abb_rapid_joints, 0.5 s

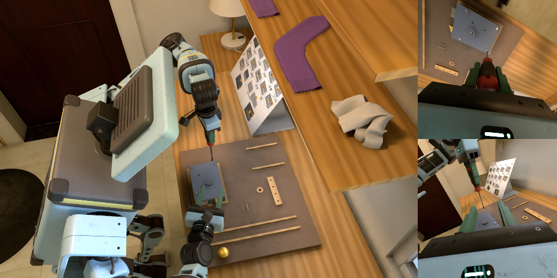R joints 93 71 -78 144 -143 2 -143, 388 -79 206, 33 94 -6, 94 -33 0, 46. L joints 140 36 -85 116 111 -98 -84, 412 127 233, 1 0 -100, -24 97 0, 33. Torso joints 359. Base. Camera 370 -632 1152, 3 63 -78, 99 -14 -7
T_ROB_R: MoveAbsJ [93.1,71.0,-78.2,143.6,-143.2,2.3,-143.2], vmax, fine, tool0;
T_ROB_R: g_MoveTo 46.3;
T_ROB_L: MoveAbsJ [140.0,35.9,-84.9,115.9,111.3,-97.6,-84.1], vmax, fine, tool0;
T_ROB_L: g_MoveTo 32.7;
Set_torso [359.4];
Set_base [0.0,0.0,0.0];

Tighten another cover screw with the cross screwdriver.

T_ROB_R: MoveAbsJ [93.1,71.1,-78.2,143.7,-143.2,2.3,-143.2], vmax, fine, tool0;
T_ROB_L: MoveAbsJ [147.1,36.9,-89.9,121.2,116.4,-92.9,-21.7], vmax, fine, tool0;
T_ROB_L: g_MoveTo 20.1;
